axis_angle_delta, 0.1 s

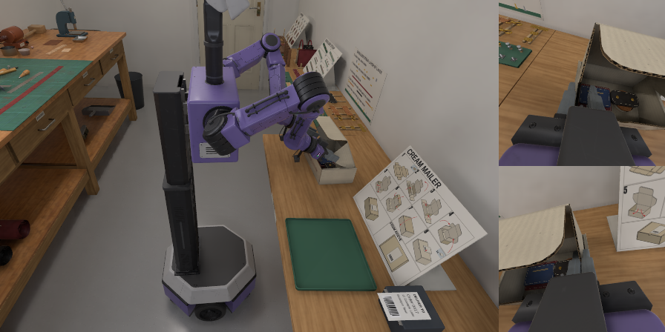R 538 -74 135, 87 2 -49, 2 -100 -1, 6. L 513 136 127, 87 2 -49, 3 -100 1, 26. Base. Camera 44 -1055 841, 11 79 -60, 99 -11 5

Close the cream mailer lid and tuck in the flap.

right position: 0.0 0.0 -0.1; rotation: -0.42 0.83 -0.36 0.2; gripper: 0.0
left position: -2.2 2.5 0.8; rotation: 0.38 0.88 -0.28 9.1
base: 0.0 0.0 0.0
